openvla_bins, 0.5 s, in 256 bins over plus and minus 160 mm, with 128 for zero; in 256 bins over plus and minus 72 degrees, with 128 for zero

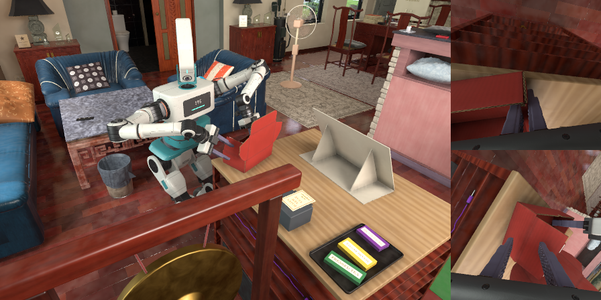R 16 8 1345, 65 38 66, 31 -92 22, 54. L 177 -25 1547, 34 92 21, 68 -39 62, 9. Base. Camera 1680, 0 -85 -53

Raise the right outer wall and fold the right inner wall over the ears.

137 126 140 126 129 127 107 128 128 128 128 128 128 1 128 128 128
